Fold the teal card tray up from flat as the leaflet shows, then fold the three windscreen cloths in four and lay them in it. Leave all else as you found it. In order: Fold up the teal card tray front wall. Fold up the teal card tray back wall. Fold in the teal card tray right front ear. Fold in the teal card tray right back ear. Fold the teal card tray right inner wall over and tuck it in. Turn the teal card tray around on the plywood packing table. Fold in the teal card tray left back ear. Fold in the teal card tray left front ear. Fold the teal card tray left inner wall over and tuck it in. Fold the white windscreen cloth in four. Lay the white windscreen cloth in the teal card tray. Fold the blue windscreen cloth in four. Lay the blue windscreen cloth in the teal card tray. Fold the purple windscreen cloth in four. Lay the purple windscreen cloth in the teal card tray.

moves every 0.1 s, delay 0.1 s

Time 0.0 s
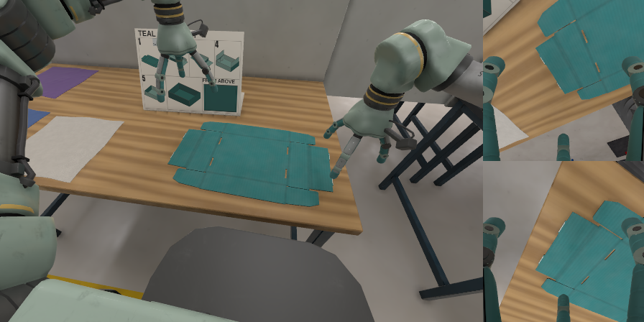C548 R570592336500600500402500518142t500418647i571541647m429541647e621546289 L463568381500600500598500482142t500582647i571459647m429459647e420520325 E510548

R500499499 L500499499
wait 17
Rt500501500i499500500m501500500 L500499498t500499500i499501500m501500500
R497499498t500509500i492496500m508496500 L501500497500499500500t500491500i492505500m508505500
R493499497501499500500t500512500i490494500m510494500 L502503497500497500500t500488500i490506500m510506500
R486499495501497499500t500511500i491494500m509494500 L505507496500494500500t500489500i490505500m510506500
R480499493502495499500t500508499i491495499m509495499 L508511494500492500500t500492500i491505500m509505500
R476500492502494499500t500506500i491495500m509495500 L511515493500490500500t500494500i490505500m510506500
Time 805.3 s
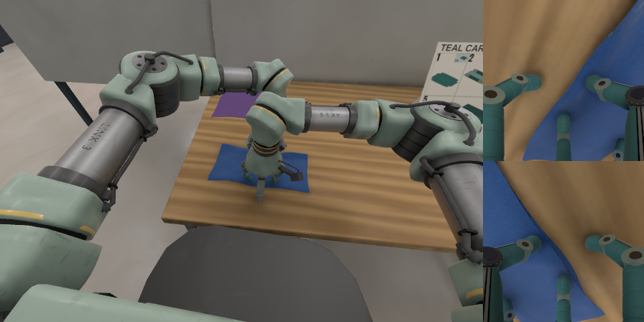C549 R513617328500600501407500464061t500461647i533519647m467519646e582556313 L519617365500600500578500437061t500539646i533481646m467481646e459544331 E509549

Lt500500501
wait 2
R500502500t500504500i496498500m503498500 L500501498t500496500i497502500m503502500
R500502501t500505500i495498500m504498500 Lt500494500i496502500m504502500
Rt500505500i495498500 L499502497i496502500
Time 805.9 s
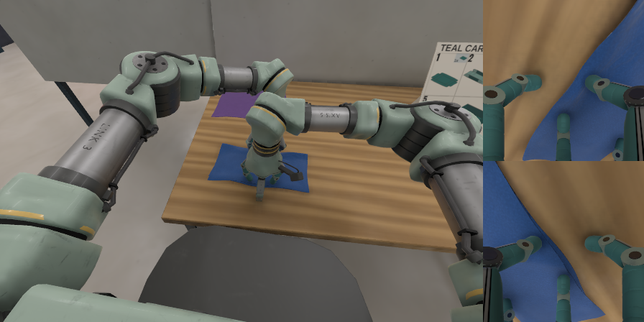C549 R514616331500600501406500465057t500463647i531518647m468519646e582555315 L521616368500600500577500436057t500536647i532482646m468481646e460543335 E509549

R500502501t500505500i495497500m504497500 L499501497t500494500i496502500m504502500
Rt500505500i496497500 Lt500494500i496502500m504503500
R500502501t500505500i496497500m503497500 L499501497t500494500i496502500m504503500
Rt500505500i496497500m503497500 Lt500494499i496502500m504503500
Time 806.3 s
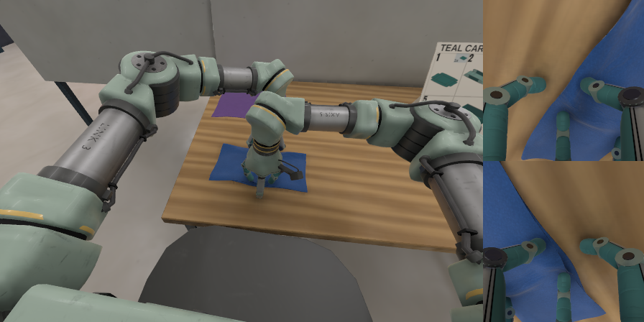C549 R514616331500600501406500465047t500468647i526515647m471517646e582555315 L521616367500600500577500436047t500530647i527484646m472483646e459543335 E509549

R500502501t500505500i495498500m503497500 L499502497t500494499i496502500m504503500
R500502501t500505500i495498500m503498500 L499502497t500494500i496502500m504503500
R500502501t500505500i495498500m503498501 L499501497i496502500
Rt500505500i496497500m503498501 L499501497t500495500i496502500m503503500
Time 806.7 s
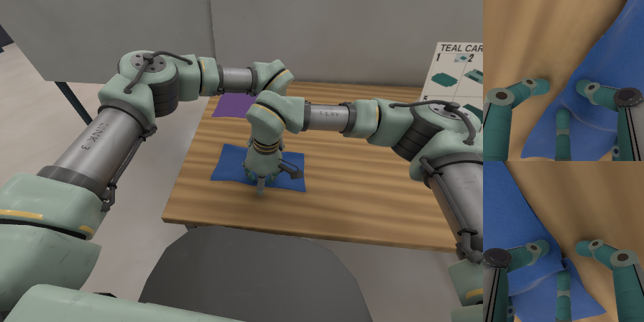C549 R514616332500600501406501465038t500473647i521512647m475515646e582555315 L521616367500600500577500436037t500525647i523487646m475485646e459543335 E509549

R501502501t500505500i496497500m503498500 L499502497t500494500i496502500m504503500
Rt500505500i496497500m504497500 Li496502500
R501502501t500505500i495497500m504497500 L499502497t500494500i496502500m504503500
Rt500505500i495497500 Lt500494499i496502500m504503500
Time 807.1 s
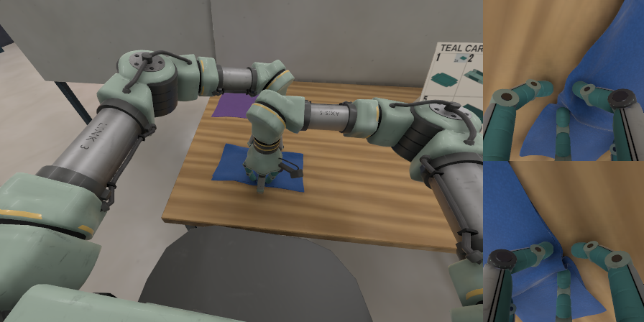C549 R515616333500600501406500465028t500478647i516509647m478513646e582555315 L521616366500600500577500436029t500520647i518489646m478486647e459543335 E509549

R500502501t500505500i495497500m504497500 L498502497t500494499i496503500m504503500
R500502501t500505500i495497500m504497500 Lt500494500i496503500m504503500
R500502501t500505500i495497500m504497500 L498502497t500495500i496503500m504503500
Rt500505500i495497500m504497500 Lt500495500i496502500m504503500
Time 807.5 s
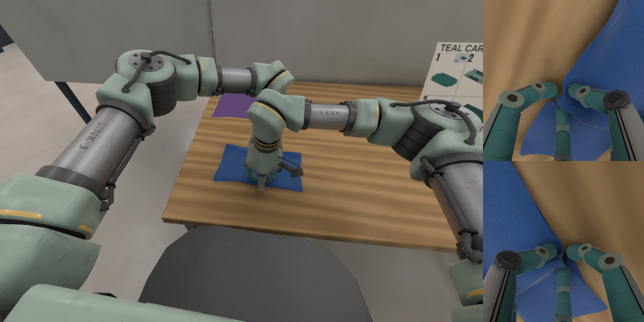C549 R515616333500600501406500466017t500483647i510506647m482511647e582555315 L520616365500600500577500436019t500515647i514492647m482488647e458543335 E509549

R500502501t500505500i495497500m504497500 L499502498t500494499i496502500m504504500
Rt500505500i495497499m504497500 L499502498t500494500i496502500m504504500
Rt500500499i494497499m504497500 Lt500494500i496503500m504504500
Rt500499500i495497500m504497500 Lt500499500i495503500m504504500
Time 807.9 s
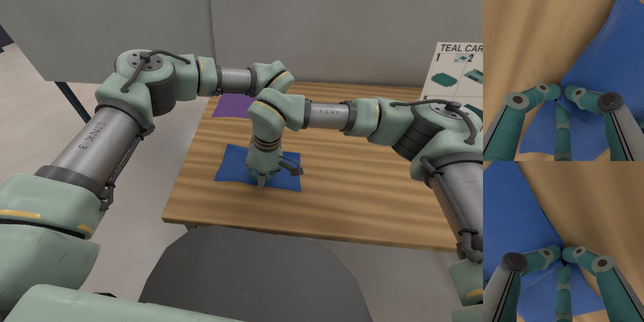C549 R515616334500600501406500465008t500487647i505503647m485509647e582555315 L520616365500600500577500436009t500510647i510494647m486491647e458543335 E509549

Ri495497500m505497500 Li495503500m504503500
Lt500501499i494503499m505503500
Rm505498500 Li493503499m501500499
Rt500505498i492496495m507497497 Li493504498
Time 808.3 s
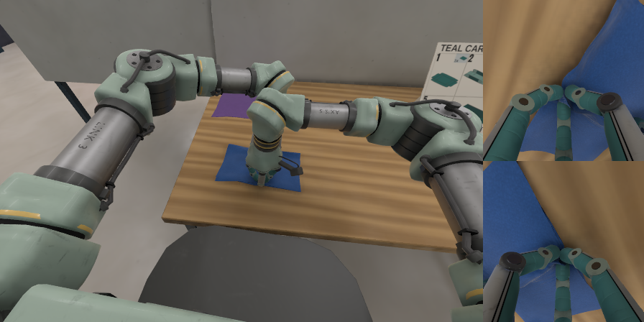C549 R515616334500600501406500465005t500486647i503501648m487506647e582555315 L520616365500600500577500436006t500511647i507496648m488494647e458543335 E509549

R501503498t500512494i482491487m516492490 Li493504498
Rt500519489i475486479m524488483 Lt500491496i489506493m511506495
Rt500518490i474486478m524488483 Lt500484491i481511485m520511489
Lt500479488i475515479m525514484
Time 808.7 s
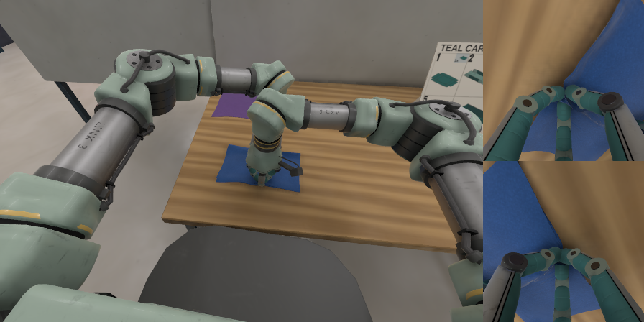C549 R515616334500600501406500465000t500490645i501500647m489504646e582555315 L520616365500600500577500436003t500510647i506497648m489494646e458543335 E509549

hold
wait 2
Ri475486479
hold
Rm522490485
